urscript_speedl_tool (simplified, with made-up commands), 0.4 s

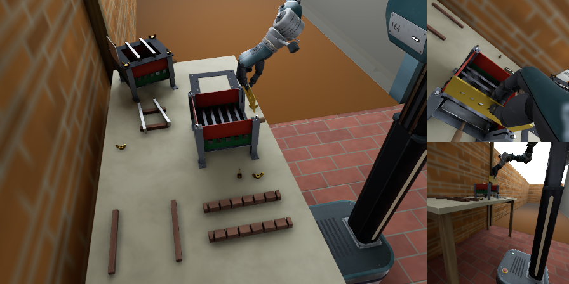R 91 556 871, -11 99 -3, -98 -11 -19, 0, tips 16 40 123, 24 52 125, 7 52 125, -10 42 56, -22 42 51. Base. Camera 1594, -3 68 73, 100 4 0

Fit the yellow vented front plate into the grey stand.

speedl(in_tool([-0.003, -0.012, 0.024, -0.06, 0.00, 0.00]), a=5)
rq_move(255)
set_thumb([0.000, 0.000, 0.000])
set_index([0.000, 0.000, 0.000])
set_middle([0.000, 0.000, 0.000])
set_ring([0.000, 0.000, 0.000])
set_little([0.000, 0.000, 0.000])
set_base([0.000, 0.000, 0.000])
